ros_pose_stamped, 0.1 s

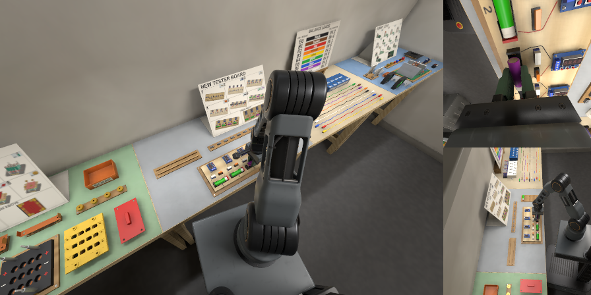R 376 -147 59, 0 0 -100, 98 21 0, 17. Base. Head -19 53. Camera 10 142 746, 57 -20 -80, -32 -95 0
pose: {position: {x: 0.3762, y: -0.1466, z: 0.0586}, orientation: {x: 0.629, y: 0.777, z: 0.001, w: 0.001}}
gripper: {position: 0.0169}
base: {forward: 0.0000, left: 0.0000, turn_left: 0.000}
head: {pan: -0.329, tilt: 0.921}

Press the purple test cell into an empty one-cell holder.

pose: {position: {x: 0.3770, y: -0.1469, z: 0.0514}, orientation: {x: 0.629, y: 0.778, z: 0.001, w: 0.001}}
gripper: {position: 0.0000}
base: {forward: -0.0002, left: 0.0000, turn_left: 0.000}
